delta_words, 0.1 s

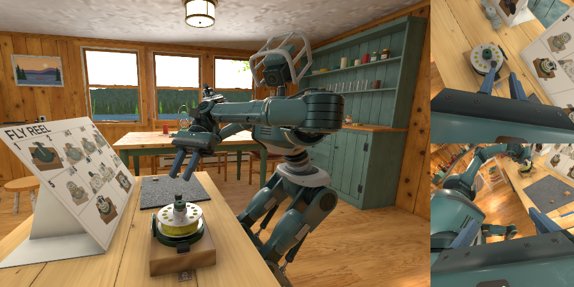R 12 18 1049, 25 43 -87, -96 23 -16, 110. L -86 167 483, -32 70 -64, -90 0 45, 30. Base. Camera 305, 0 18 98, 100 -1 0

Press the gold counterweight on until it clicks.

R right 0 L left 8 down 7 away 49 cw 9 tipright 1 B500500500
